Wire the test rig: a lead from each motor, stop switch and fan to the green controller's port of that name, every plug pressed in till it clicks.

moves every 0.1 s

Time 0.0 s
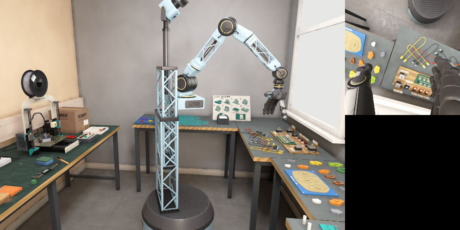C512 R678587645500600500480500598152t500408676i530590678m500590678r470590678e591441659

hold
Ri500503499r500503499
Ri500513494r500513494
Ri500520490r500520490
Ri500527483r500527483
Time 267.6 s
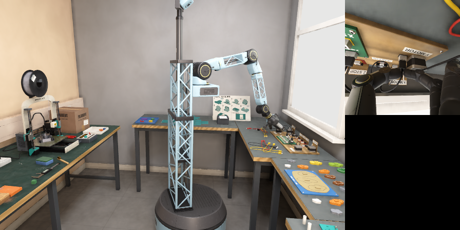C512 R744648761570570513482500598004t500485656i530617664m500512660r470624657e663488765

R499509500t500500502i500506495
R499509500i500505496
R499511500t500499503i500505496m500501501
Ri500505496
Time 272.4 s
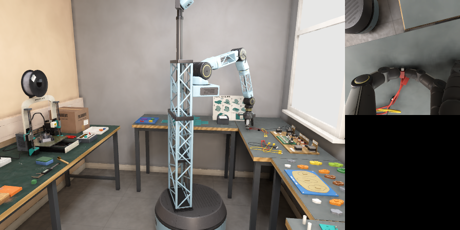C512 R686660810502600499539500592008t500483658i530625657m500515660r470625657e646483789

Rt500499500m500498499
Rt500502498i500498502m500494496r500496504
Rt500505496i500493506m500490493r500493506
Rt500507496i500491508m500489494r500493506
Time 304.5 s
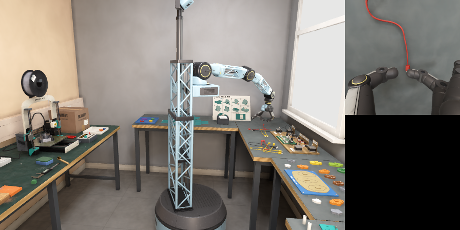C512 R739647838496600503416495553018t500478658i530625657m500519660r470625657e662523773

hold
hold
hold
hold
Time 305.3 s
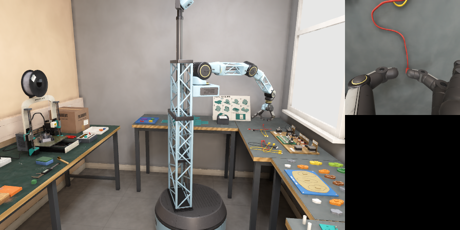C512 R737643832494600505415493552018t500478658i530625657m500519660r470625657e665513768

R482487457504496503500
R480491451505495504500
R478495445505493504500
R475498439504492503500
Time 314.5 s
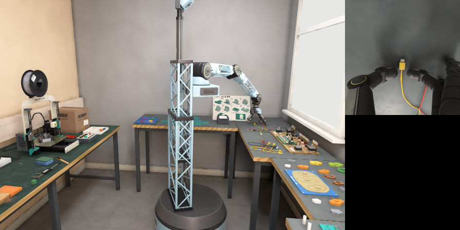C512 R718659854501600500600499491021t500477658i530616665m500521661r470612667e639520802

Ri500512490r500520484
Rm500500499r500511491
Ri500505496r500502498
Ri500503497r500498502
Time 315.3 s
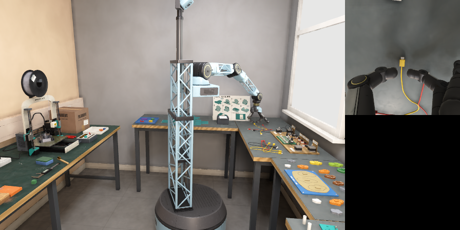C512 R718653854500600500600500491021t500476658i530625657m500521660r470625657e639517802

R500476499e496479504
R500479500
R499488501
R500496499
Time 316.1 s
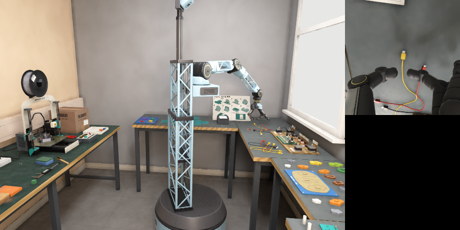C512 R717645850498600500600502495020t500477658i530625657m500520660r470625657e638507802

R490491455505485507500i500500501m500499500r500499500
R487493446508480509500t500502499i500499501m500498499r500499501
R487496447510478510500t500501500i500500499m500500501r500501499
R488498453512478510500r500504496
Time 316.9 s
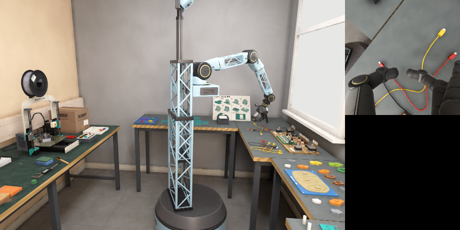C512 R707642813469592526584513553018t500478658i530626656m500519660r470625657e663487764

R491501461521485506500e525509445
R490502460523486506500e521514450
R490504458524487505500i500502498e519520453
R490508456524488504500e516524454
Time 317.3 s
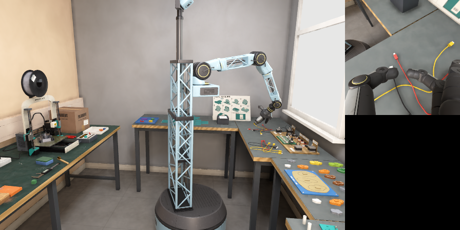C512 R702643796456577546570498571018t500478658i530622659m500519660r470625657e672492743

R492515465520492503500e513531465
R496525481513496503500e509538478
R498523494506498502500
R499512499
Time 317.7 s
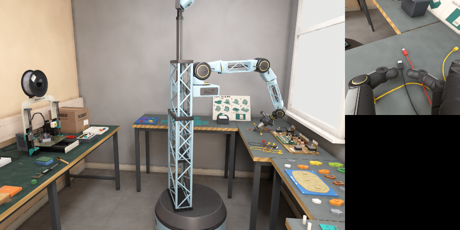C512 R700651789450567555566488574018t500478658i530622659m500519660r470625657e676505733

hold
hold
R500501501500499500500
R497507504500493500500
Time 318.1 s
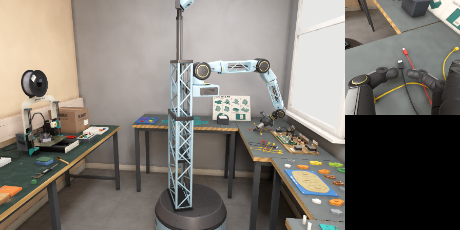C512 R700652789449567554565488575018t500478658i530622659m500519660r470625657e677506733

R493514508500489500500
R492517509499490500500
R494516506
R497509502500498500500
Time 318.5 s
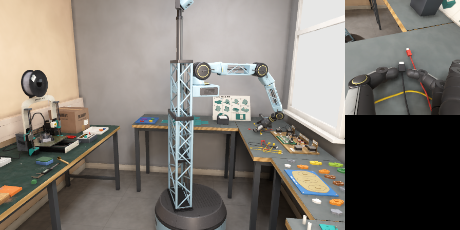C512 R697658792443567548556489582018t500479658i530622659m500519660r470625656e676514738

hold
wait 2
R500501500r500499501
Rt500501501i500502498m500498500
Rt500504501m500495500
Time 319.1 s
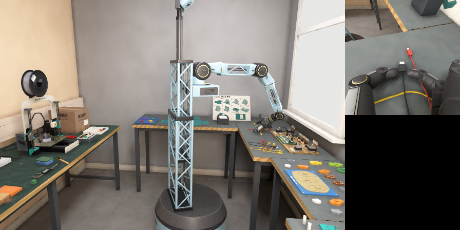C512 R697658792443567547555488583017t500479657i530622659m500519660r470625656e676515738

Rm500495500
Rt500504500m500495500
Rt500504500m500495500
Rt500502498m500494497r500499501
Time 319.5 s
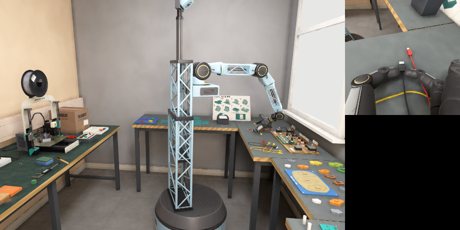C512 R697658792443567547555488583009t500482658i530621660m500515661r470625657e676515738

Rt500508494i500499500m500484489r500494505
Rt500515490i500496503m500474482r500493506
Rt500517489i500493505m500472480r500493506
Rt500519489i500495504m500471480r500492506
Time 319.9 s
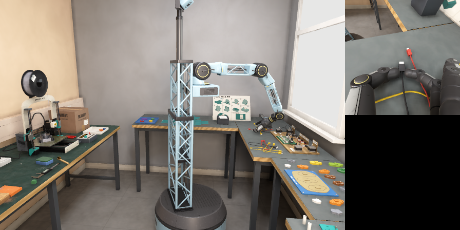C512 R697658792444567548555488583009t500482658i530611668m500514660r470622659e676515738

Rt500519488i500497502r500492506
R499499500i500499501r500492506
R499494500r500492506
R499488500i500497502m500471479r500492506
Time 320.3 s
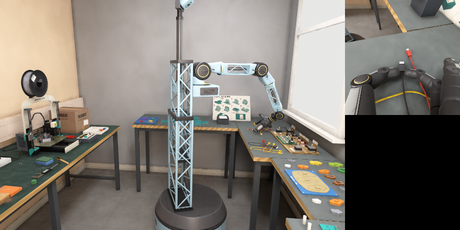C512 R697656792444567548555488583009t500482658i530609669m500514661r470616664e676513738

R499484500i500498501r500492506
R500488500t500516490i500498501m500475483r500492505
Rt500513492i500495503m500480487r500492505
Rt500509494i500493504m500485491r500492505
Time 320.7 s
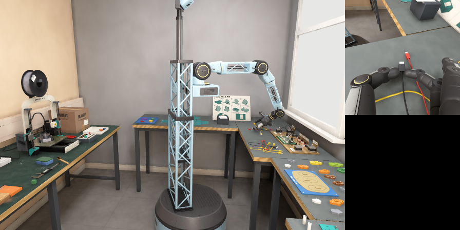C512 R697653792443567547555488583009t500482658i530605672m500514661r470606670e676509738

Ri500495503r500492505
R501498500i500498501r500491504
R507488500499500499500
R515475500498500497500t500509495r500495502
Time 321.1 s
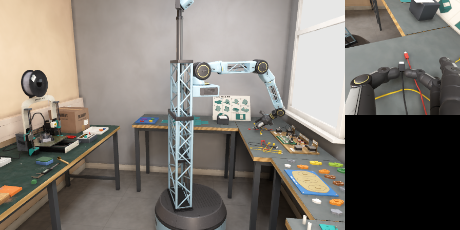C512 R699649792444568547555488583009t500482658i530601674m500514661r470596675e676508738

R521463501497498495500t500510494m500484490e495469511
R525457501495497493500t500509495i500499500m500485492
R528455501494497492500t500510494m500484490
R529455499493497491500t500512493i500499500m500481489
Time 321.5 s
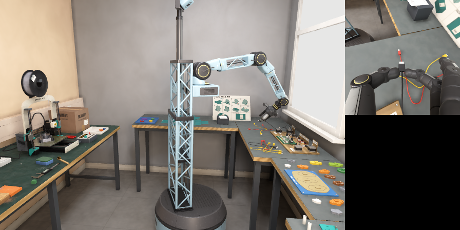C512 R711631792450577540551489586009t500482658i530600674m500514661r470595676e673492743

R530456497492496490500i500497501r500499501
R530456497492496489500t500510494i500496502m500484490
R531458496492496488500t500512493i500496502m500481488r500499500e485467516
R533460493492496487500t500514492i500497501m500478486e485470516
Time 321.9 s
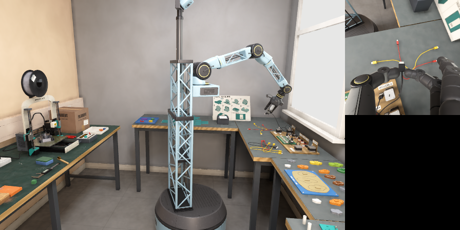C512 R725613790463589528544491589009t500482658i530596676m500514661r470593677e667477748

R534462491492495486500t500512493i500498501m500481488e485472512
R535463489493495486500i500498501m500481489e486475510
R534465483493495485500i500499500m500481488
R531468477493495484500t500514491m500478486
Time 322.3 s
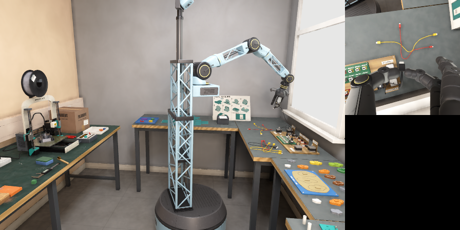C512 R740598784481597516535491593009t500482658i530593677m500514661r470594676e661466752

R525472468493496484500t500515490m500476484r500501500
R520477460493496484500t500517489m500473482
R512485453494495483500t500519488i500501500m500471479
R504494450494495483500
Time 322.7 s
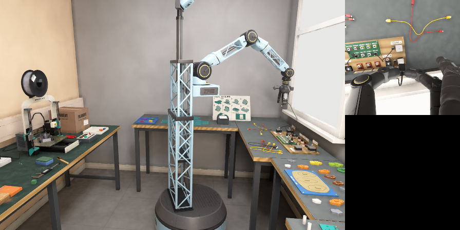C512 R748590766504600507527492596009t500482659i530594676m500514661r470595676e654452750

R495504449495496483500
R489512450495496483500
R483521453495496483500
R479528457496496483500
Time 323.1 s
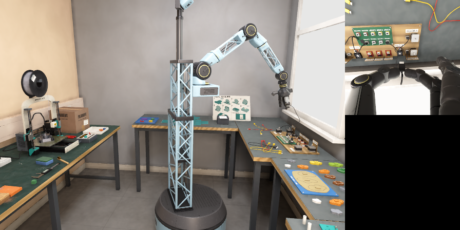C512 R744596746529596502519492598009t500482659i530595677m500514661r470595676e650441742

R477533460497496483500
R479536462497496484500
R484540465497496485500
R491544469498496485500t500517489i500499500m500473482r500499500e527530454
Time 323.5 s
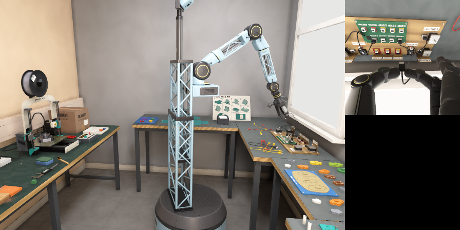C512 R737611730550587501511492599009t500482659i530595677m500514661r470595676e655443727

R500547474499496486500t500515490m500476484e530541457
R507548478499497487500t500517489m500473482e530550465
R510550485499497489500t500519487m500471479e529555474
R509551489500498490500i500501500r500501500
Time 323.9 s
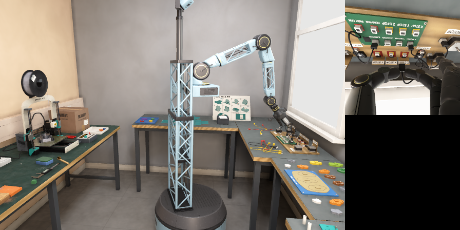C512 R741631722564577503505492600009t500482659i530593677m500514661r470594676e667463712

R505544494500499493500
R501535498
R499519500m500470478
Rt500518488i500499500m500471480
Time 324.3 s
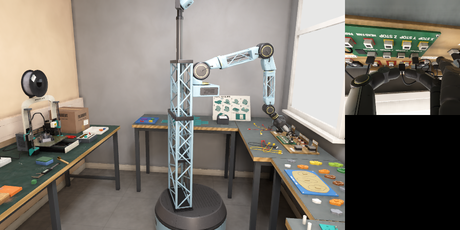C512 R741643721568574503504492600009t500482659i530595677m500514661r470595676e673478710

R500501499t500515491i500497501m500476485r500496502
Rt500512493i500495502m500481489r500494502
Rt500510494i500497501m500484491r500496501
Ri500501500r500500499
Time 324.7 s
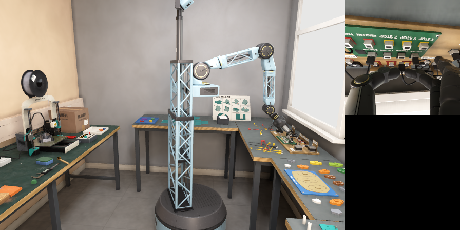C512 R741643721568574503504492600009t500482659i530590678m500515661r470590678e673478710

Rr500503499
R499502500
R498507500501499501500i500501499r500502500
R498508500
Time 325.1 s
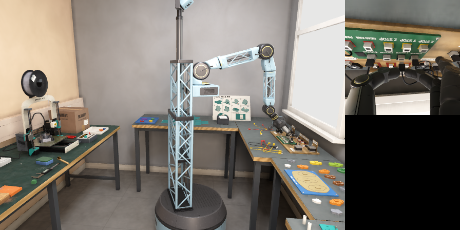C512 R741645721567574504503491600009t500482658i530593677m500515661r470594677e674479709

Rt500511494i500501499m500482490
Rt500510495m500484491
hold
Ri500501500
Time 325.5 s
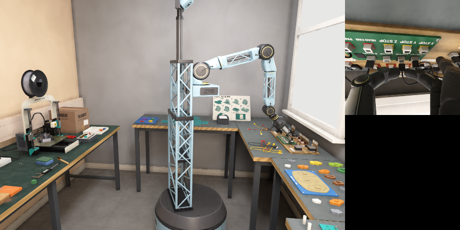C512 R741645721567574505503491600009t500482659i530594676m500515661r470594677e674480709

R501501499500500499500
R500501500500499498500
R500502500t500511494m500482490
R500502499t500510494m500483491
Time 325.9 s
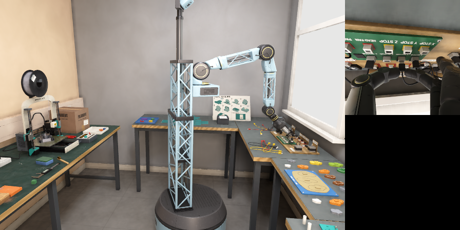C512 R741646721568573505502491600009t500482659i530595676m500515661r470594677e674481708

R500503500
R500504500t500511493m500482489e501504496
Rt500513492m500479487r500501499e501504496
R500503500t500514491m500476485
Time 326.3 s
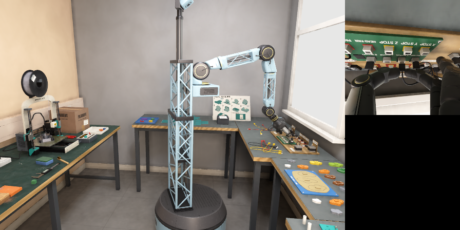C512 R741646721568573506502491600009t500483659i530595676m500515661r470594676e674482707

Rt500516490m500474483
Rt500518488m500471480
Rt500519487m500469478
R500503500
R500505500
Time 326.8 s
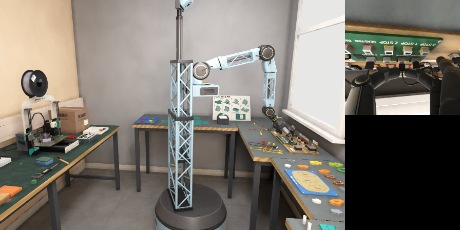C512 R741646721568573505502491600009t500483659i530595676m500515661r470595676e674482707

R500505500501500503500
R500505500501500508500
R501505500501500511500
R502505500502500513500
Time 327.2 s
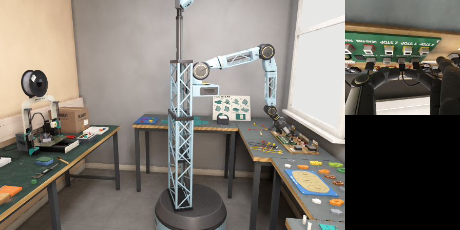C512 R741647721562578506503490599009t500483659i530595676m500515661r470595676e674479706

R501506500502500511500
R501508500
R500510501
R499512501
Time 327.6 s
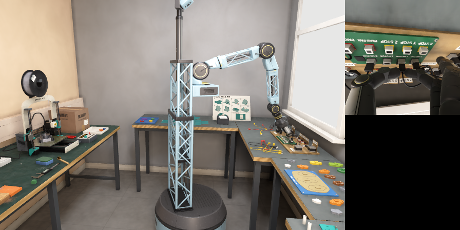C512 R741647721555583508504488599009t500483658i530595676m500515661r470595676e673478704

R499513501
hold
hold
R500503500t500519488
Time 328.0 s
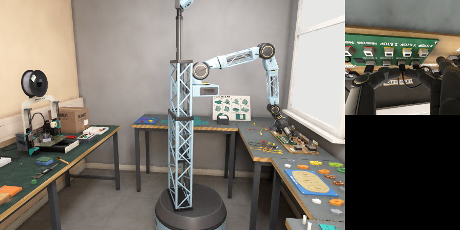C512 R741648721555583508503488599009t500483658i530595676m500515661r470595676e673479704

R500499500t500514491i500508496m500476484r500507497
R500498500t500505496i500519490m500490493r500517491
R499496499t500498499i500522486m500501498r500524485
R495486496t500497500i500520486m500503499r500520486
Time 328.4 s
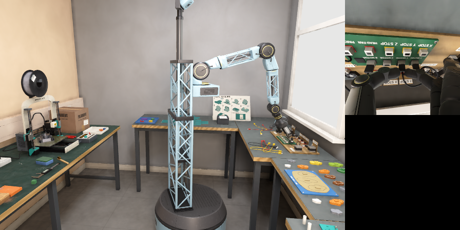C512 R740647721554584508504488599009t500483658i530613667m500515661r470610668e673478704

R490476490t500497500i500511491m500503499r500517487
R485471475500500498500i500509492
R481473459501499496500r500504497
R474481449502499491500t500498500i500503497m500502500e487487451
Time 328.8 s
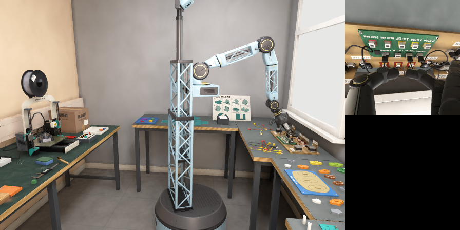C512 R735636711557582508503488599014t500480658i530621660m500518660r470627655e668467695

R467488448502499487500i500505496r500498502e489498451
R462494451499499488500e491504455
R463497451495499492500i500503497
R463500450490501499500
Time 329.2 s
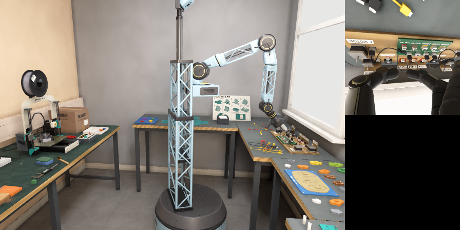C512 R720632689568572508500489599017t500479658i530625657m500519660r470625657e664466677

R464500452486503505500
R468499458483505511500
R471499461481506516500
R473499463481507519500e503486553
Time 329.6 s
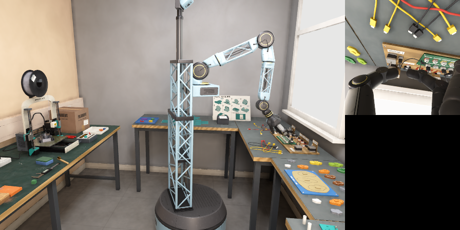C512 R706632669558581487504513599017t500479658i530625657m500519660r470625657e664461688

R474499464481507520500e503492549
R476502467482507519500e506502553
R484510478487505514500e512517555
R491515489492504509500e513524546
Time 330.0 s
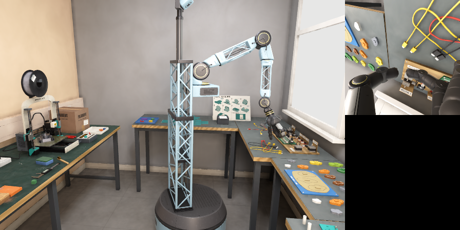C512 R696634655536586464505536593017t500479658i530625657m500519660r470625657e666461706

R496510495e508517529
R499504498498501502500e503508514
Re501503506
hold
